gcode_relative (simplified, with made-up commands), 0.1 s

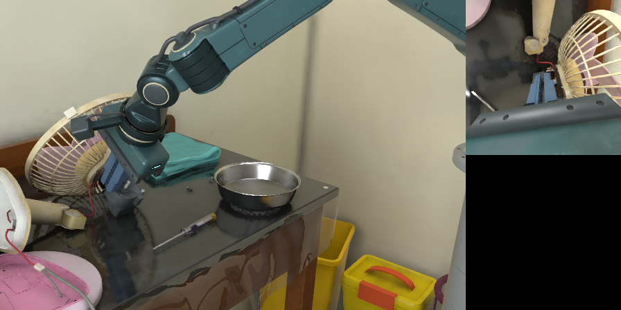R 648 36 74, 37 -44 -82, 57 -59 57, 6. Camera 537 856 426, -8 -93 -35, -100 7 4

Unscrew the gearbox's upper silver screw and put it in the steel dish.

G91 G1 X0.5 Y-0.4 Z0.2 A2.5 B-2.7 C-5.2 S7.0
